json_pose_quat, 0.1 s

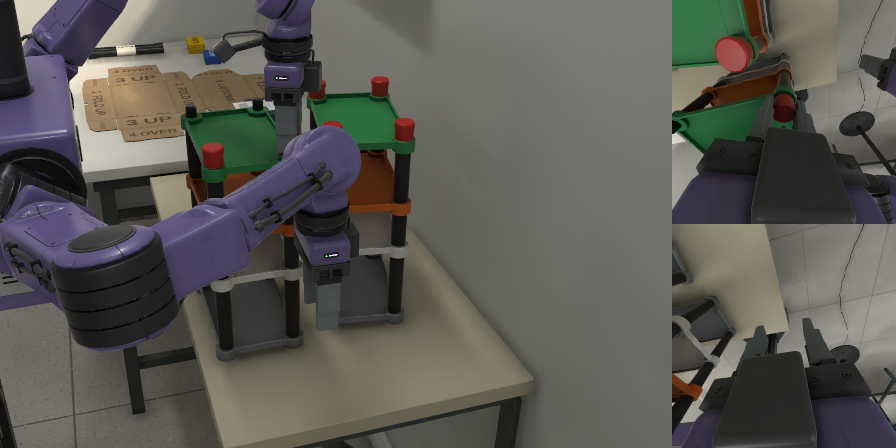R 401 -300 221, 0 0 -100, -5 -100 0, 52. L 422 -86 370, 0 0 -100, -43 -90 0, 30. Base. Camera 137 -1114 821, 29 83 -49, 95 -32 1
{"right": {"position": [0.401, -0.300, 0.221], "rotation": [0.000, -1.000, 0.024, 0.000], "gripper": 0.052}, "left": {"position": [0.422, -0.086, 0.370], "rotation": [0.001, 0.975, -0.222, 0.001], "gripper": 0.030}, "base": [0.000, 0.000, 0.000]}

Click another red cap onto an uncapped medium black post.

{"left": {"position": [0.422, -0.087, 0.352], "gripper": 0.000}}
